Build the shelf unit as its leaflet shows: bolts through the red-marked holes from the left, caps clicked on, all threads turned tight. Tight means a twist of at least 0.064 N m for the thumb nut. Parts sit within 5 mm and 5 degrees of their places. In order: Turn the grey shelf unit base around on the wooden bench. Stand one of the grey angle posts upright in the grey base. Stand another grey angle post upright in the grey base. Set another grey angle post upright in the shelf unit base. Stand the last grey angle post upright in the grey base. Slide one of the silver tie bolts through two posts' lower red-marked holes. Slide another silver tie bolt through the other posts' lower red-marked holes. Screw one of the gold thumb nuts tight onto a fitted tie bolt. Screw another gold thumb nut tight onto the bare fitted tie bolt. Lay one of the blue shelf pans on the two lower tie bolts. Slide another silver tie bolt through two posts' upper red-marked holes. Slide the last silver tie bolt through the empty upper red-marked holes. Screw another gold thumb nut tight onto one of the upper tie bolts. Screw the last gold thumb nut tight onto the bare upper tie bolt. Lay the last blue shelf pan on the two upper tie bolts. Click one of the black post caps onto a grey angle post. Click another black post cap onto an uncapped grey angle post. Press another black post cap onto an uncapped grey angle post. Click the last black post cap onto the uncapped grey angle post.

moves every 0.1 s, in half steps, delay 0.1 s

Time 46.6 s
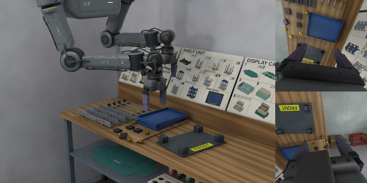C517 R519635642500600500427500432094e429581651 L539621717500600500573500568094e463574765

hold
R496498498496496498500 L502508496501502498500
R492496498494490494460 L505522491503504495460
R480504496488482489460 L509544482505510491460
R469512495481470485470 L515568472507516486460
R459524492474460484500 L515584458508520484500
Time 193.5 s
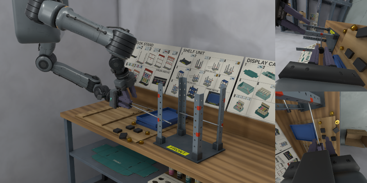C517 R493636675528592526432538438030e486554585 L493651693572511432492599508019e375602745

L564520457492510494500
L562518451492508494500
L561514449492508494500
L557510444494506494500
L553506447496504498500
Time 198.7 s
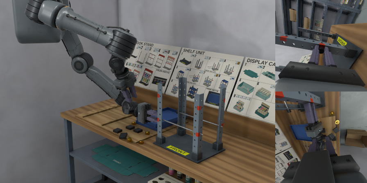C517 R493636675528592526432538438030e486554584 L526657662566500425498600499019e427601729

L500498500500500500515
hold
L500500500
hold
hold
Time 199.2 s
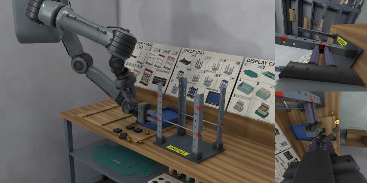C517 R493636675528592526432538438030e486554584 L526656662566500425498600499019e427601729

hold
L495500504
L488500514
L476502528
L464502542
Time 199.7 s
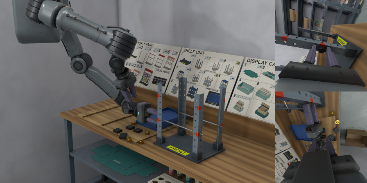C517 R493636674528592526432538438030e486554584 L525656664566500425498600499034e425602729

L464500542
L472500532
L485498519
hold
hold
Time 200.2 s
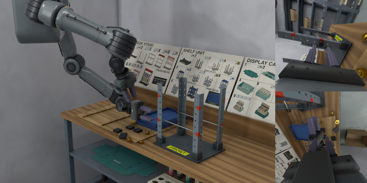C517 R493636675528592526432538438030e486554584 L517656673566500425498600499034e415605735

hold
hold
R501484503503502506500 L480500499
R503470504505504516510 L459500496498498499500
R508468511511504531500 L434502492
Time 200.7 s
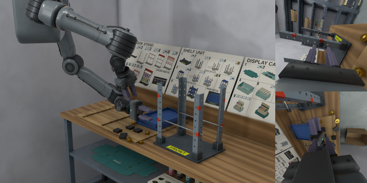C517 R493633675525593527430537439030e486553584 L514656673566500425499600498034e413605736

R519474519518506543500 L415500489
R537492529514508550500 L404500490498500499500
R551518536502510548500 L403500492496498498500
R560552536480512525500 L404500494
R558582526461512502500 L400500492
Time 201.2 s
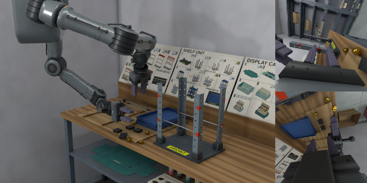C517 R503633682490594532416509447040e488551588 L490656670567498426499600497034e390606735

R546598515455512487500 L398502491497500501500
R533596506459510483500 L402502489
R518576500473506486500 L405500488496498498500
R508548497488502493500 L410500491
R503524495 L429500492497500501500
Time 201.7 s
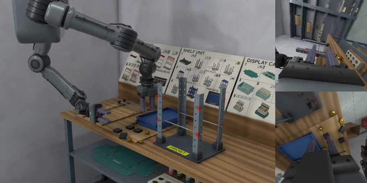C517 R512656685499600501412500453040e487554623 L462657667568497427499600495034e368601735

R503508499499500497500 L454498494
L477500497
L492500498
hold
hold
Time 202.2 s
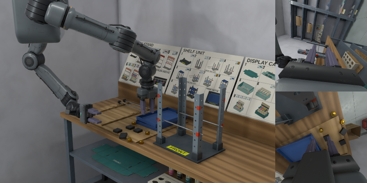C517 R512658685500600500412500453040e486556625 L453656666568496427499600494034e361598735

L500502500
R500510500e499510502 L500510500e503510508
R500526500e499528502 L500526500e501526507
R500540500e499540502 L500540500e502540501
R500546500e499542502 L500544500e503544499
R500542500e499542502 L502542501e502542501
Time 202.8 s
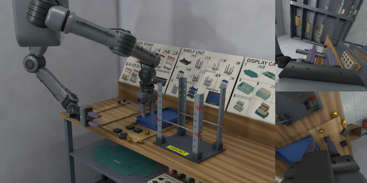C517 R512663685500600500412500453040e486561625 L453662666568496426499600494034e361603736

R500532500e502536496 L502532501e496538500
R500516500e502520496 L500516500e496522500
hold
hold
R500502500
